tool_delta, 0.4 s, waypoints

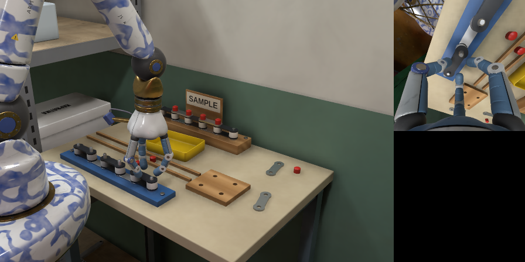R -116 482 879, -6 100 -3, 64 6 77, 33, tips 0 -25 146, 21 12 146, -21 12 147. Base. Camera 536, 0 40 92, 100 0 0

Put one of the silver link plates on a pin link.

R479509465501500511504t500498500i502501500m498502500 B500500500
